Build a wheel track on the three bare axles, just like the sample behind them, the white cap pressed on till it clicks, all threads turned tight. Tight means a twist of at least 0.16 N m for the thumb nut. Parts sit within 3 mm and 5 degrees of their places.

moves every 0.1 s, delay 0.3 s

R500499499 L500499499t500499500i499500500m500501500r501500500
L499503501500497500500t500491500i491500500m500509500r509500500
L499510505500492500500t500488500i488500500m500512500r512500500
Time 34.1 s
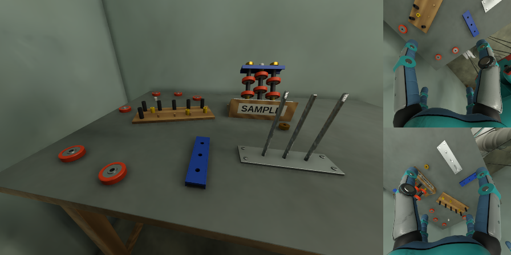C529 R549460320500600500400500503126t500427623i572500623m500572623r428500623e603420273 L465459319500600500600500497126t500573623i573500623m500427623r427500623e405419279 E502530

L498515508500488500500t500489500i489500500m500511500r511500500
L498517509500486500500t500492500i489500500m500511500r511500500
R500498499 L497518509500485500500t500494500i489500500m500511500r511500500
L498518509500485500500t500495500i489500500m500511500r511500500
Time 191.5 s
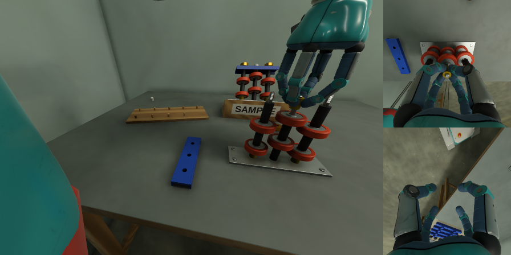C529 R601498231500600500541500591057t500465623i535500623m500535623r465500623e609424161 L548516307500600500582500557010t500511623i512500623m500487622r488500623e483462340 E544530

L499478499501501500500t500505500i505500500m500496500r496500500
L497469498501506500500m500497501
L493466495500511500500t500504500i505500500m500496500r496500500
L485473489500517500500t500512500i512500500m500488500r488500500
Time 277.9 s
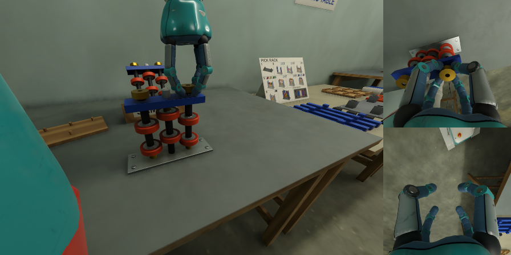C529 R601497230500600500541500591057t500465623i535500623m500535623r465500623e609424161 L499513317503600498561500579023t500519623i519500623m500483623r482500623e431457347 E544530

L501498499502557498500
L501498499502557498500
L501498499501557498500e500502500
L501498499501556498500
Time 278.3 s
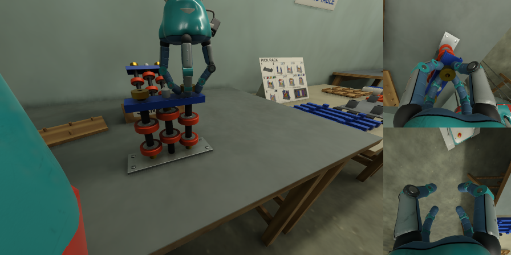C529 R601497230500600500541500591057t500465623i535500623m500535623r465500623e609424161 L499513317503600498600497498023t500519623i519500623m500483623r482500623e431458347 E544530

L501498498502556498500
L501498498502557498500i481499490m500518491r519499490
L501498498501557498500i481499490r519499490e500501500
L501498498501557499500t500487493i481499490r518499490
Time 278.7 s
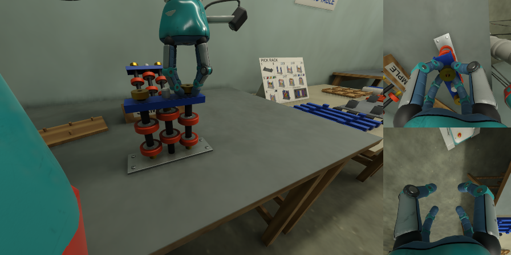C529 R601497230500600500541500591057t500465623i535500623m500535623r465500623e609424161 L499513317503600498566496425023t500519623i518500623m500483623r482500623e431459348 E544530

L501498498502557498500i481499490r519499490
L501498498501557498500i481498490r518498490
L500498498501557498500i481498490r518498490
L500498498502557499500i481498490m499518491r518498490e502500500
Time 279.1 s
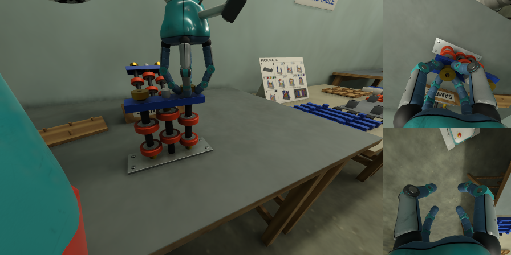C529 R601498230500600500541500591057t500465623i535500623m500535623r465500623e609424161 L499513317503600498489499401023t500519623i518500623m500483623r482500623e431461348 E544530

L500498498502557499500i481498490m499518491r518498491
L500498498501556498500t500489495i483498492m499515493r515498493
L500498498501556498500t500490496i485498493m499513494r514498494
L500498498502557499500t500489495i483498492m499515493r516498493
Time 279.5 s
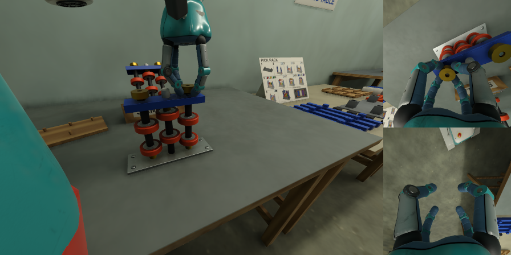C529 R601498230500600500541500591057t500465623i535500623m500535623r465500623e609424161 L499513317503600498419502442023t500519622i518500623m500483623r482500622e431462348 E544530

L500498499502544499500t500494497i491499496m500508496r508499496
Lt500499500i499500500m500501500r501500500
L499498499499491500500t500501500i501500500m500499500r499500500
L500498499499465501500t500502500i502500500m500498500r498500500e500495500
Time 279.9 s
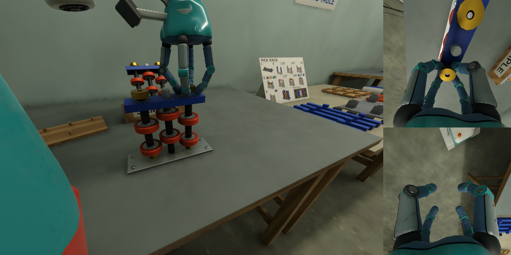C529 R601497230500600500541500591057t500465623i535500623m500535623r465500623e609424161 L499513317503600498402504519023t500520623i519500623m500483623r482500623e432464348 E544530

L500499499498450501500t500503499i503500499m500497499r497500499
L499499499498445501500
L498499499498444501500
L499498500498444501500i503500500m500497500r499500500
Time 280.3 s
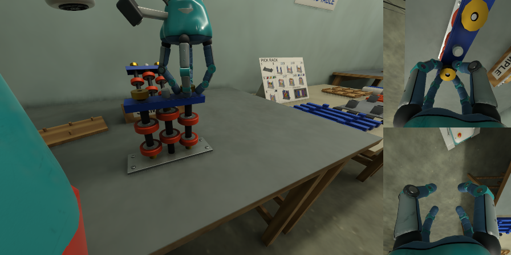C529 R601498230500600500541500591057t500465623i535500623m500535623r465500623e609424161 L500513317504600498400504495029t500523623i521500624m500480623r479500623e432463348 E544530

L500498500498444502500r498500500e500496500
L500499500498444502500t500500501m500497501
L499499499499444501500r499500501
L499499499499444501500
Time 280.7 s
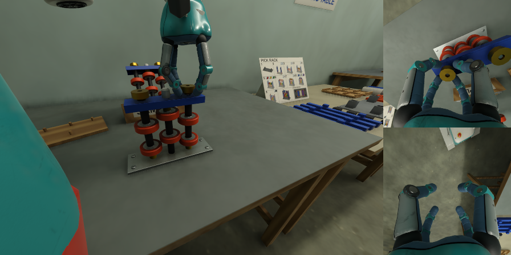C529 R601498230500600500541500591057t500465623i535500623m500535623r465500623e609424161 L499513317504600498436501424033t500524622i524500623m500478623r477500622e431463348 E544530

L499498499498444501500t500501500e499494499
L500498500498444501500
L500499499498444501500r499500500
L499500498498444501500
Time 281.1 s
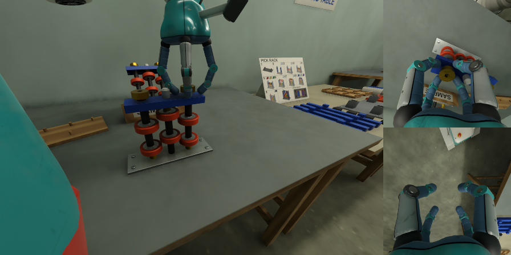C529 R601498230500600500541500591057t500465623i535500623m500535623r465500623e609424161 L499513317504600498502498400035t500524623i525500623m500476623r476500623e431461348 E544530

L499499499498444501500
L499498500498444501500e499496499
L500498500498444501500
L499499499498444502500
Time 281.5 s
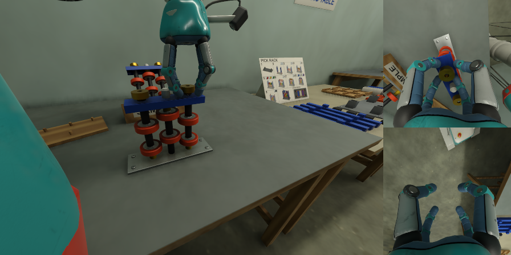C529 R601498230500600500541500591057t500465623i535500623m500535623r465500623e609424161 L499513317504600498581496442036t500525623i525500623m500475623r476500623e431460348 E544530

L499499499498444502500e501495499
L500498500499444501500
L500499498499443501500
L499499498498443501500
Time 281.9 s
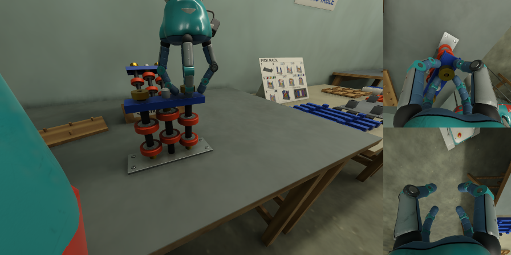C529 R601498230500600500541500591057t500465623i535500623m500535623r465500623e609424161 L499513317504600498598497520036t500525623i525500623m500476623r475500623e431458348 E544530

L499499499498444501500m500499500
L499499500498444502500e501495499
L500499500498444502500
L500498500499444501500
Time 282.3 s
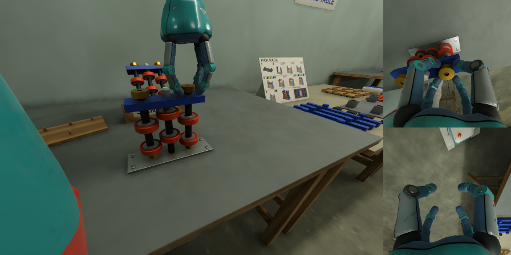C529 R601497230500600500541500591057t500465623i535500623m500535623r465500623e609424161 L499512317504600498551500586036t500525623i525500623m500476623r475500623e431456347 E544530

L499499499499444501500
L499499499498444501500
L499500498498456501500t500495500i497500501m500505500r505500500
L500499499499476500500
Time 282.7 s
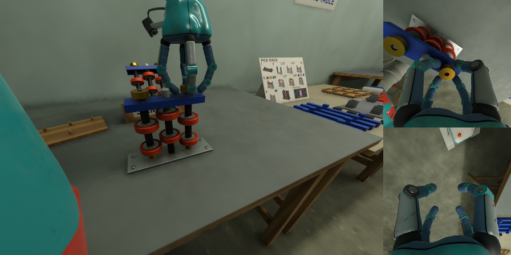C529 R601497230500600500541500591057t500465623i535500623m500535623r465500623e609424161 L499512317504600498472503596036t500525623i524500623m500475623r475500623e431455347 E544530

L500498500500491500500t500495500i496500500m500505500r505500500
Lt500500499i495500500m500506500r506500500
Lt500501500i499500500m500506500r501500500
Lt500496499i496500498m500504498r504500498
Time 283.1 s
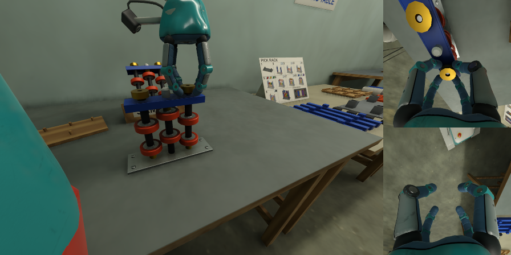C529 R601497230500600500541500591057t500465623i535500623m500535623r465500623e609424161 L499512317504600498428504569030t500522623i521500623m500479623r479500623e431455347 E544530

Lt500490497i489500495m500510495r511500495
L499499500500513500500t500485494i482500491m500516491r518500491e501497499
L499499499501535499500t500485493i480500490m500519490r520500490
L499499499502550499500m500519490
L500498499502556499500
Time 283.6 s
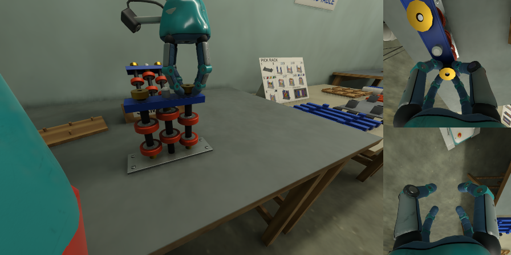C529 R601497230500600500541500591057t500465623i535500623m500535623r465500623e609424161 L499512317504600498429504570025t500520623i520500623m500482623r481500623e431455347 E544530

L500498500502557498500
L500498500501556498500
L500498500502556498500e499501500
R500499500 L500499500502557498500
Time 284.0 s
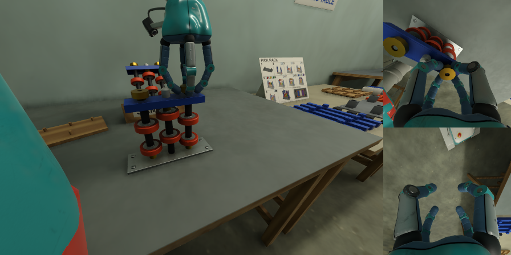C529 R601497230500600500541500591057t500465623i535500623m500535623r465500623e609424161 L499513317503600498493502600024t500520623i519500623m500482623r482500623e431455347 E544530

L501498500502557498500
L501498500502557499500
L501498499502557498500
L501498499502556498500e500500500
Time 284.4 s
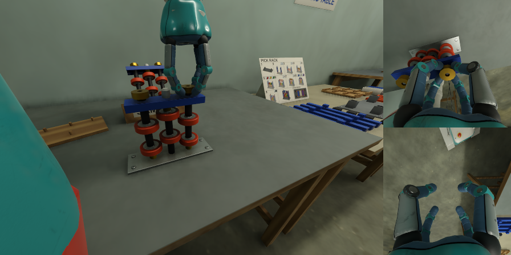C529 R601498230500600500541500591057t500465623i535500623m500535623r465500623e609424161 L499513317504600498569499572024t500519623i519500623m500482623r482500623e431457347 E544530

L501498499502556498500
L501498499502557498500
L501498499501557498500
L501498499501557498500
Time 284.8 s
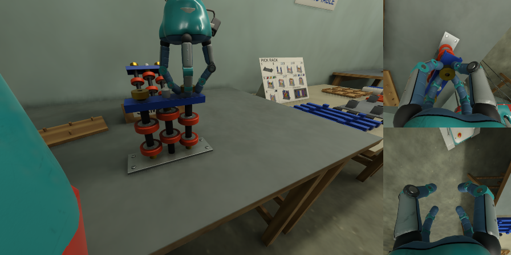C529 R601497230500600500541500591057t500465623i535500623m500535623r465500623e609424161 L499513317503600498600497498023t500519623i519500623m500482623r482500623e431458348 E544530

L501498499502557498500
L501498498502557498500e501500500
L501498498501556498500
L501498498501556498500
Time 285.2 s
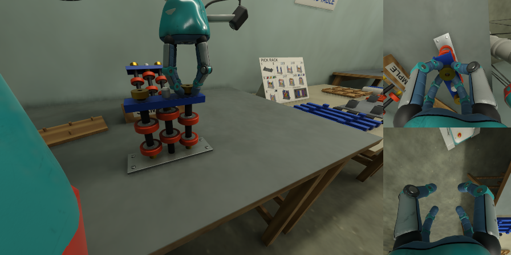C529 R601497230500600500541500591057t500465623i535500623m500535623r465500623e609424161 L499513317503600498565496424023t500519623i519500623m500482623r482500623e431460348 E544530

L501498498501557498500
L501498498502557498500
L501498498502557498500
L500498498501557499500e501500500
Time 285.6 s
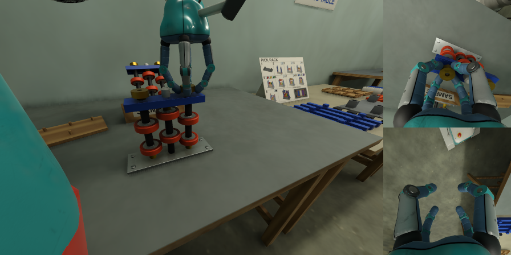C529 R601497230500600500541500591057t500465623i535500623m500535623r465500623e609424161 L499512317504600498489499401023t500519623i519500623m500482623r482500623e431460348 E544530

L500498498501557499500
L500498498501557498500
L500498498502557498500
L500499498502556499500
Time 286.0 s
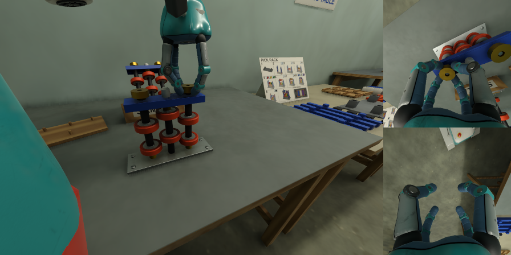C529 R601497230500600500541500591057t500465623i535500623m500535623r465500623e609424161 L499513317503600498419501442023t500519623i519500623m500482623r482500623e431462348 E544530

L500498498501543499500t500493497i490500496m500510496r510500496
L500498499500520499500t500500501i499500500m500501500r501500500
L500499499500492500500t500501500i501500500m500499500r499500500
L500499499499466501500t500502500i502500500m500497500r498500500e499494500
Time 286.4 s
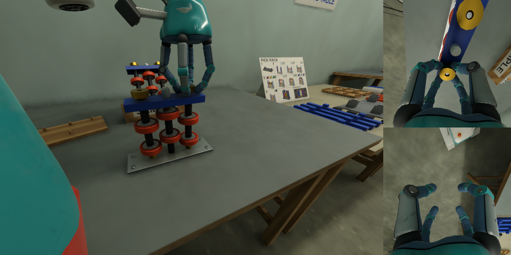C529 R601497230500600500541500591057t500465623i535500623m500535623r465500623e609424161 L499513317503600498402504519023t500519623i519500623m500482623r482500623e432464348 E544530

L499499499498451501500t500503499i503500499m500497499r497500499
L499499499498446501500i503500499m500497499r497500499
L499499499498445501500
L499499500498445501500i502500500m500497500r497500500
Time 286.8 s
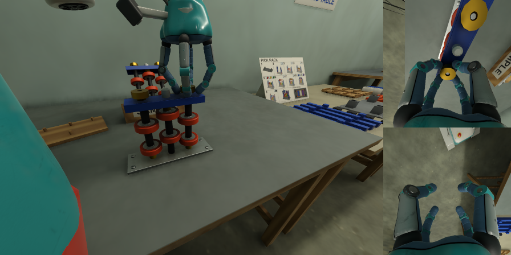C529 R601498230500600500541500591057t500465623i535500623m500535623r465500623e609424161 L500513317504600498400504496029t500523624i521500623m500480623r479500624e432463348 E544530

L499499500498445501500
L500498499498445501500
L500498499498446502500e500494500
L500499499498446502500
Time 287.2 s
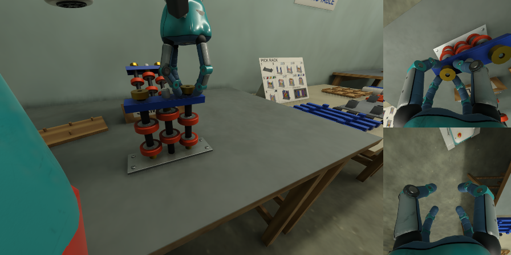C529 R601498230500600500541500591057t500465623i535500623m500535623r465500623e609424161 L499513317504600498434501425034t500524623i524500623m500477623r476500623e431462348 E544530

L499499500499445501500
L499499500499445501500
L499498499498445501500
L499499497498445501500e501496499
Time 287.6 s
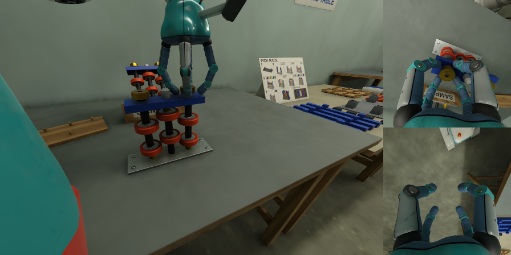C529 R601498230500600500541500591057t500465623i535500623m500535623r465500623e609424161 L499513317504600498508497400035t500524623i524500623m500476623r475500623e431461348 E544530

L499499499498445501500r498500501
L500499500498446501500
L500499500498446501500
L500499499499445502500
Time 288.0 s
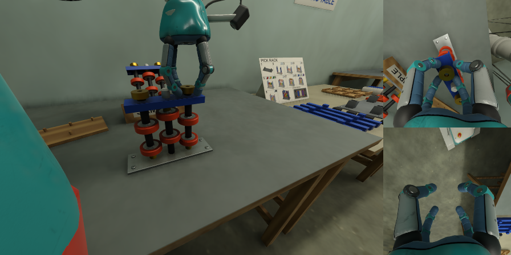C529 R601498230500600500541500591057t500465623i535500623m500535623r465500623e609424161 L499513317504600498577496437035t500524623i524500623m500476623r476500623e431459348 E544530

L499498499499445502500e499494500
L499498500498445501500
L499499499498445501500
L499500498498445501500m500497501
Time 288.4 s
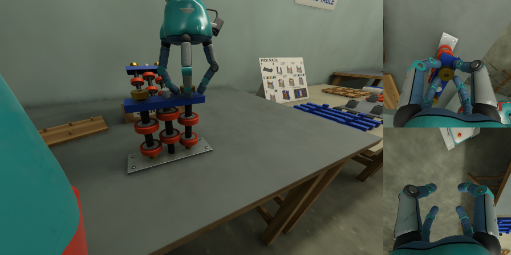C529 R601498230500600500541500591057t500465623i535500623m500535623r465500623e609424161 L499513317503600498599497512035t500524623i524500623m500476623r475500623e431459348 E544530

L500499499499446501500m500498501
L500498500499446501500e501495499
L500498500498445501500
L499499500498445501500
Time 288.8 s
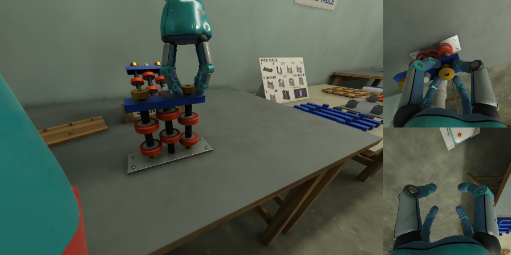C529 R601497230500600500541500591057t500465623i535500623m500535623r465500623e609424161 L499513317504600498560500580035t500524623i524500623m500476623r475500623e431457347 E544530

L499499499498457501500t500495500i496500501m500505500r505500500
L500499499499477501500
L500499499500491501500t500495500i496500500m500506500r506500500
L499499499500498500500t500499500i495500500m500506500r506500500
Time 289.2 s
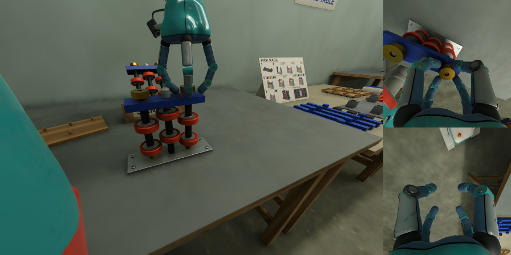C529 R601497230500600500541500591057t500465623i535500623m500535623r465500623e609424161 L499513317504600498486503599035t500524623i524500623m500475623r475500623e431455347 E544530

Lt500501500i499500500m500506500r506500500
Lm500506500r506500500
Lt500494498i492500497m500507497r508500497
L500499500501512500500t500490496i486500494m500512493r513500493
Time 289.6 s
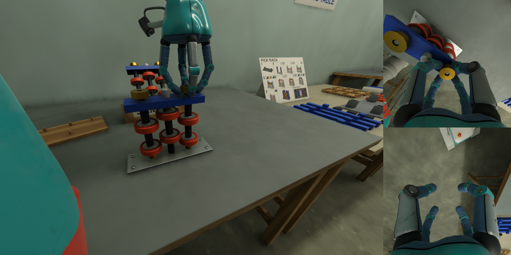C529 R601497230500600500541500591057t500465623i535500623m500535623r465500623e609424161 L499512317504600498473503596026t500520623i520500624m500481624r481500624e431455347 E544530

L499499500501534499500t500489495i484500492m500514491r515500491
L499499500502550499500i485500493e500500500
L500498500502555499500m500514493r514500493
L500498500502556498500t500490496i485500493m500515493r515500492
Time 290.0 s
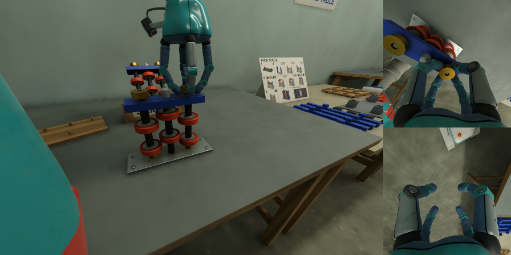C529 R601497230500600500541500591057t500465623i535500623m500535623r465500623e609424161 L499513317504600498486503599023t500519623i519500623m500483623r483500624e431455347 E544530

L500498500502557498500i484500492m500516492r516500491
L500498500502557498500t500488495i482500491m500518491r518500491
L501498500502556499500t500487494i480499490m500519490r520499490e500502501
L501498500502556498500i480499490
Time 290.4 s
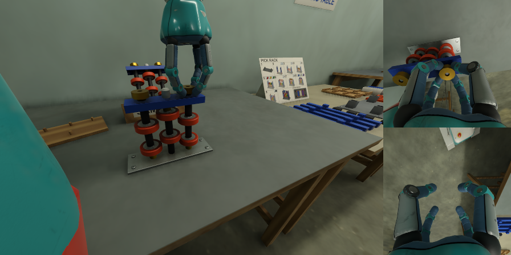C529 R601498230500600500541500591057t500465623i535500623m500535623r465500623e609424161 L499513317504600498562499579023t500519623i519500623m500483623r483500623e431457347 E544530

L501498500502556498500i480499490
L501498500501556498500i480499489r519499489
L501498500501556499500e501500500
L501498499502556498500
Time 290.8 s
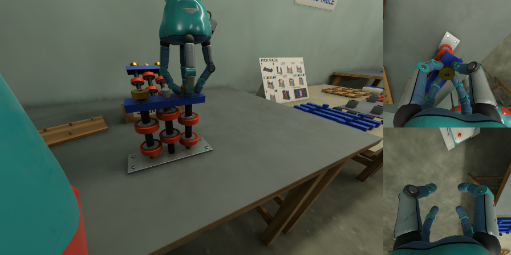C529 R601497230500600500541500591057t500465623i535500623m500535623r465500623e609424161 L499513317504600498600497507022t500519623i519500623m500483623r483500623e431458348 E544530

L501498499502556498500t500487493i480499490r519499489
L501498499502556498500i480499490r519499490
L502498499501556498500i480499490r519499490
L501498499501557498500i480498489m499519490r518498490
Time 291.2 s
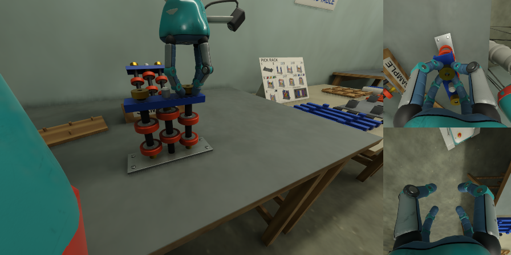C529 R601497230500600500541500591057t500465623i535500623m500535623r465500623e609424161 L499513317503600498580496440022t500519623i519500623m500483623r483500623e431459348 E544530

L501498498502557498500i480498489m499519490r519498490e501500500
L501498498502551498500i480498489m499519490r519498490
L501498498501540499500i480498489m499519490r518498490
L501498498500533499500i480498489m499519490r518498490
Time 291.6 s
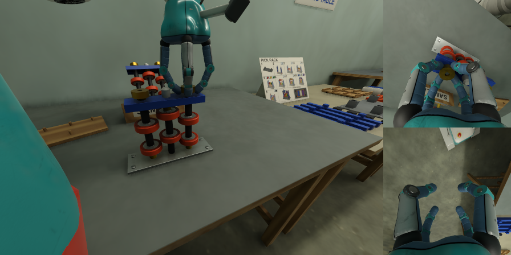C529 R601497230500600500541500591057t500465623i535500623m500535623r465500623e609424161 L499513317503600498510497401022t500519623i518500623m500483623r483500623e431461348 E544530

L501498498500531499500i480498489m499519490r518498490
L501498498501531499500i480498489m499519490r519498490
L501498498501530499500i480498489m499519490r519498490
L500498498500530499500t500486493i480497489m499519490r518497490
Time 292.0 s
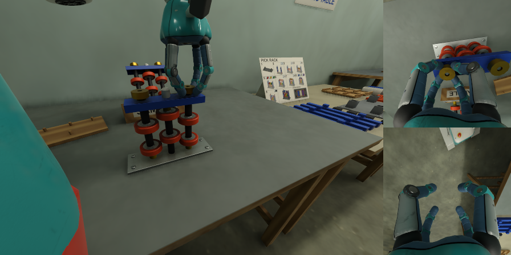C529 R601497230500600500541500591057t500465623i535500623m500535623r465500623e609424161 L499513317503600498444500417022t500519623i518500623m500483623r483500623e431461348 E544530

L500498498500531499500i480497489m499519491r518497491
L500498498501531499500i480497489m499519491r518497491
L500498498501531499500i480497489m499519490r518497491
L500499499500499500500i480497489m499519490r518497491
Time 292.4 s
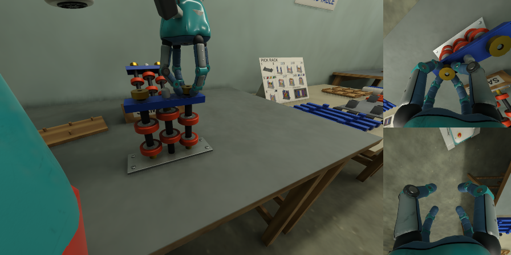C529 R601497230500600500541500591057t500465623i535500623m500535623r465500623e609424161 L499513317503600498414502449022t500519623i518500623m500483623r483500623e432463348 E544530

Li480497489m499518491r518497491
Li480497489m499519490r519497490
Li480497489m498519490r519497490
Li480497489m498519490r519497490
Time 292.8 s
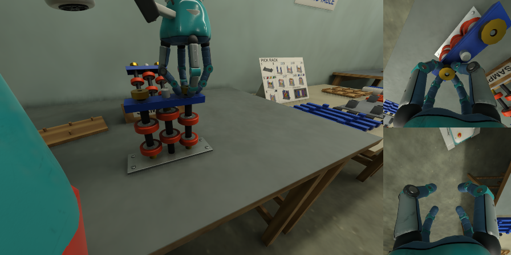C529 R601497230500600500541500591057t500465623i535500623m500535623r465500623e609424161 L499513317503600498407502463022t500519623i518500623m500483623r483500623e432464348 E544530

Lt500488494i482498491m499517491r517498492
Lt500494498i492499497m499508497r508499497
Lt500501500i501500500m500499500r499500500
Lt500502500i502500500m500498500r498500500
Lt500503500i503500500m500497500r497500500
Lt500503500i503500500m500497500r497500500
Lt500505500i505500500m500494500r494500500
Lt500503500r495500500
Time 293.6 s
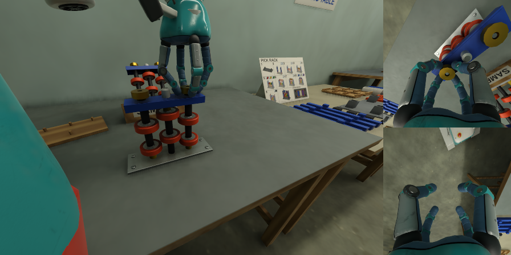C529 R601498230500600500541500591057t500465623i535500623m500535623r465500623e609424161 L499513317503600498407502463027t500521623i520500623m500481623r480500623e432464348 E544530

hold
hold
L499498500
L499491500
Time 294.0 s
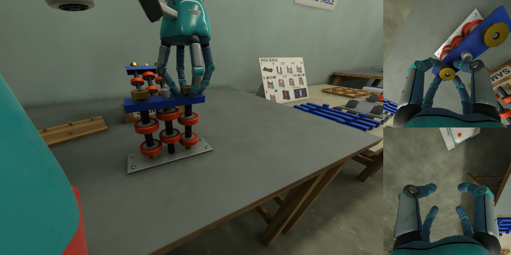C529 R601498230500600500541500591057t500465623i535500623m500535623r465500623e609424161 L499513317503600498407502463036t500525623i525500623m500476623r475500623e432464348 E544530

L500480499
L508472496501500501500
L520469493501500502500
L529472490501500502500
L532479489501500502500
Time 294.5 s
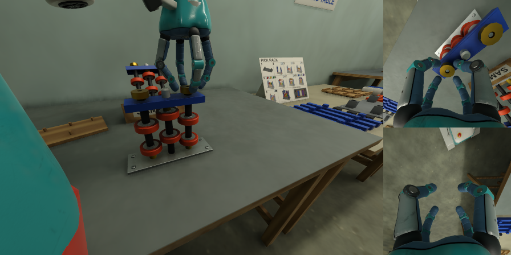C529 R601497230500600500541500591057t500465623i535500623m500535623r465500623e609424161 L499509317503600498407502463037t500525623i526500623m500475623r474500623e432462348 E544530

L522488492
L509495496
hold
hold
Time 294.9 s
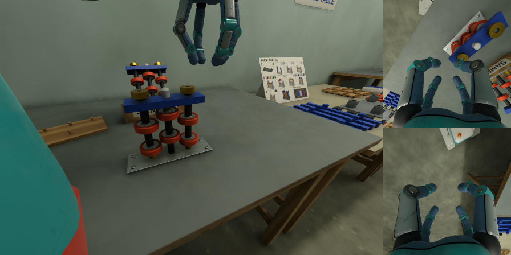C529 R601498230500600500541500591057t500465623i535500623m500535623r465500623e609424161 L510498314500600499407500463037t500525623i526500623m500475623r474500623e448458349 E544530

L499499500
hold
hold
L498499500
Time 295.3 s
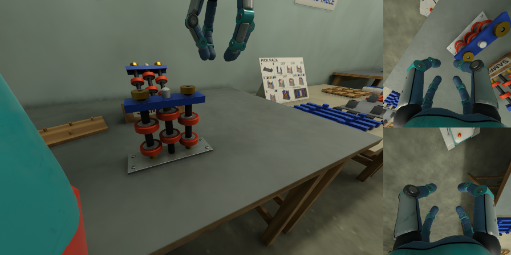C529 R601498230500600500541500591057t500465623i535500623m500535623r465500623e609424161 L513497313500600500407500463037t500525623i526500623m500475623r474500623e451458349 E544530

hold
hold
hold
hold
hold
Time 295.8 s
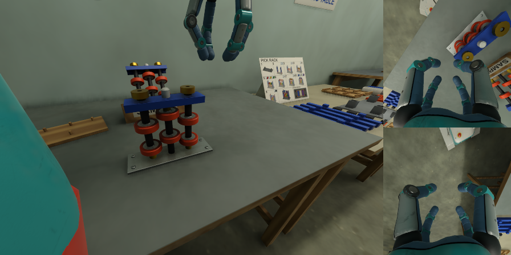C529 R601498230500600500541500591057t500465623i535500623m500535623r465500623e609424161 L512497313500600500407500463037t500525623i526500623m500475623r474500623e450458349 E544530

hold
hold
hold
hold
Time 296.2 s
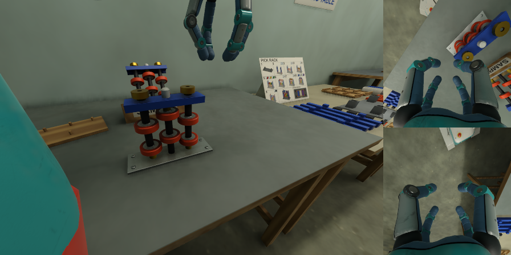C529 R601498230500600500541500591057t500465623i535500623m500535623r465500623e609424161 L512497313500600500407500463037t500525623i526500623m500475623r474500623e450458349 E544530

hold
hold
hold
hold
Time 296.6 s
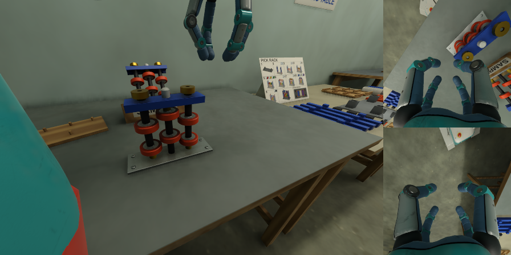C529 R601498230500600500541500591057t500465623i535500623m500535623r465500623e609424161 L512497313500600500407500463037t500525623i526500623m500475623r474500623e450458349 E544530

done
